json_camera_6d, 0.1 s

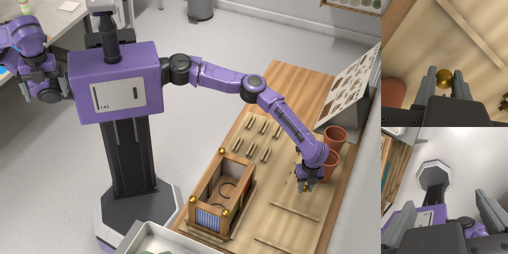R -419 -98 1295, 1 70 72, -98 16 -13, 94. L 432 231 1680, 2 70 71, -99 9 -6, 26. Base. Camera 1454, -1 -70 -72
{"right": {"position": [-0.419, -0.098, 1.295], "rotation": [0.207, 0.699, -0.685, -0.978, 0.158, -0.134], "gripper": 0.094}, "left": {"position": [0.432, 0.231, 1.680], "rotation": [0.107, 0.709, -0.697, -0.994, 0.090, -0.061], "gripper": 0.026}, "base": [0.000, 0.000, 0.000]}

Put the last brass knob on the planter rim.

{"right": {"position": [-0.420, -0.098, 1.296], "rotation": [0.207, 0.698, -0.686, -0.978, 0.159, -0.133], "gripper": 0.094}, "left": {"position": [0.376, 0.183, 1.656], "rotation": [0.605, 0.564, -0.562, -0.796, 0.441, -0.414], "gripper": 0.000}, "base": [0.000, 0.000, 0.000]}
